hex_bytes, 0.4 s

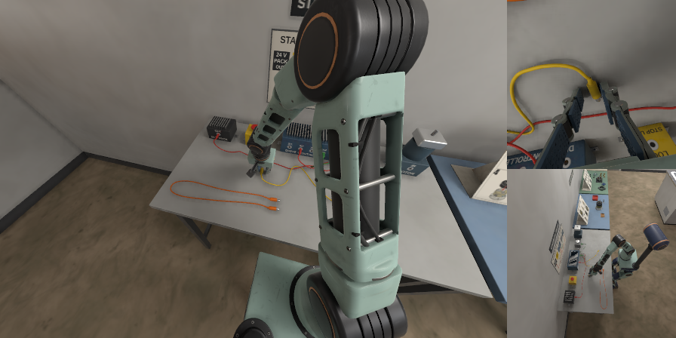R 44 618 480, 8 94 33, -97 -1 26, 31. Base. Camera 643, 0 79 61, 100 0 0

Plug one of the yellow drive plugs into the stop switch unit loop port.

83481B7FA7D5803777C74800800800
